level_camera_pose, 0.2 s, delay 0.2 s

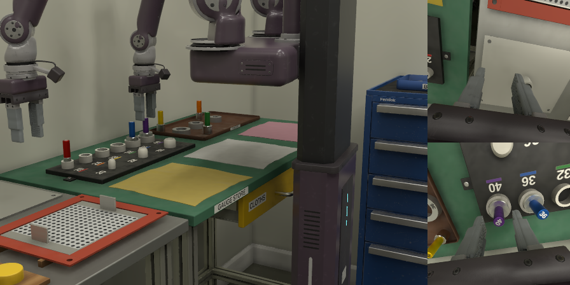R -209 328 1725, -1 100 0, -51 0 -86, 44. L -405 272 1222, 1 100 1, -51 1 -86, 44. Base. Camera 1262, 0 23 97, 100 1 0
R448582681499600500449500414044 L399568556501600501449501414044 B500500500

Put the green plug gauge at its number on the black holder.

R456572687500600500449500414044 L399568556501600500449501414044
